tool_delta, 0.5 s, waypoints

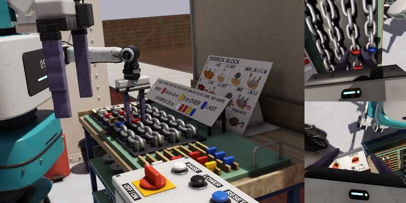R -143 126 572, 0 100 0, 7 0 100, 128. L -94 382 1296, 0 100 0, -91 0 -41, 48. Base. Camera 454, -2 24 97, 100 8 0

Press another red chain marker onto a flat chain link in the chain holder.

R501501500 L532503470500500499500 B500500500
